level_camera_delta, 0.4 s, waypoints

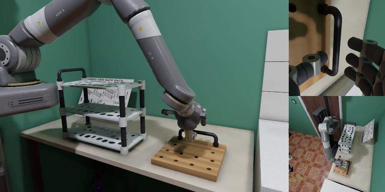R 207 299 781, 38 64 67, 31 -77 56, 32, tips 0 -29 176, 30 27 178, 0 26 178, -30 26 178. Camera 410, 0 20 98, 100 2 0

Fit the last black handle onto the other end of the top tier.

R513521520500500500494t500505500i500497500m500496500r500496500
